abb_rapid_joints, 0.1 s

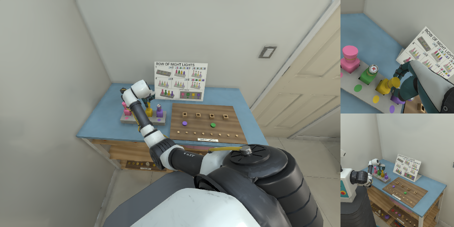R joints 36 -11 79 -30 -84 32, 601 -199 150, 0 1 -100, 84 -54 -1, 25, tips 15 27 124, 24 67 125, 6 67 124, -10 42 57, -21 41 52. Torso joints 440. Base. Head -32 49. Camera 59 -43 680, 56 -34 -76, -52 -85 0
MoveAbsJ [35.9,-11.4,78.9,-30.0,-83.9,32.1], vmax, fine, tool0;
g_MoveTo 25.4;
Set_thumb [14.7,26.8,123.9];
Set_index [24.0,67.3,125.0];
Set_middle [6.4,67.2,124.4];
Set_ring [-9.6,41.5,56.5];
Set_little [-21.5,40.9,51.5];
Set_torso [439.8];
Set_base [0.0,0.0,0.0];
Set_head [-31.5,48.9];

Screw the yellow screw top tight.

MoveAbsJ [42.0,-14.3,64.1,-44.9,-91.3,62.7], vmax, fine, tool0;
g_MoveTo 10.9;
Set_thumb [16.7,44.9,118.8];
Set_index [22.4,57.7,122.3];
Set_middle [6.2,59.7,121.6];
Set_ring [-10.5,42.2,56.0];
Set_little [-20.9,40.4,51.9];
